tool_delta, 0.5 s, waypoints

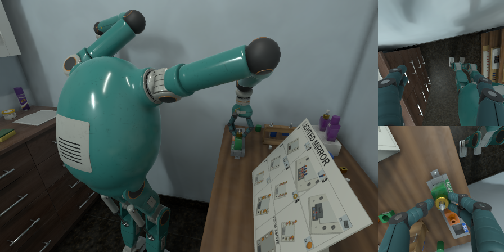R 225 454 827, 0 100 0, -83 0 56, 26, tips 0 -22 145, 12 21 146, -12 21 147. L -464 240 1187, 0 100 0, 88 0 -48, 126, tips 0 75 145, 12 -74 147, -12 -74 147. Base. Camera 559, -1 45 90, 100 3 0

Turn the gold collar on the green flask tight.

R498501500500500463501t500500500i500500500m500500500 L500500500500500500500 B501500500
